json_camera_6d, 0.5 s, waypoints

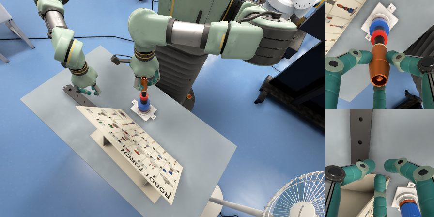R -313 -78 676, -12 41 90, 86 -41 30, 16, tips 0 -16 147, 14 8 146, -14 8 147. L -72 -99 583, -12 42 90, -51 -81 30, 21, tips 0 18 145, 16 -11 146, -16 -10 145. Base. Camera 744, 12 -42 -90
{"right": {"position": [-0.313, -0.078, 0.676], "rotation": [-0.493, -0.815, 0.305, 0.862, -0.410, 0.299], "gripper": 0.016, "thumb": [0.000, -0.016, 0.147], "index": [0.014, 0.008, 0.146], "middle": [-0.014, 0.008, 0.147]}, "left": {"position": [-0.072, -0.099, 0.583], "rotation": [-0.852, 0.424, -0.309, -0.510, -0.805, 0.302], "gripper": 0.021, "thumb": [0.000, 0.018, 0.145], "index": [0.016, -0.011, 0.146], "middle": [-0.016, -0.010, 0.145]}, "base": [0.000, 0.000, 0.000]}

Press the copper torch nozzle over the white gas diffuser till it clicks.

{"right": {"position": [-0.313, -0.078, 0.676], "rotation": [-0.504, -0.809, 0.303, 0.856, -0.421, 0.301], "gripper": 0.015, "thumb": [0.000, -0.016, 0.147], "index": [0.014, 0.008, 0.146], "middle": [-0.013, 0.008, 0.147]}, "left": {"position": [-0.072, -0.095, 0.592], "rotation": [-0.858, 0.421, -0.296, -0.502, -0.810, 0.304], "gripper": 0.018, "thumb": [-0.001, -0.011, 0.127], "index": [-0.019, 0.012, 0.116], "middle": [0.016, 0.009, 0.120]}, "base": [0.000, 0.000, 0.000]}
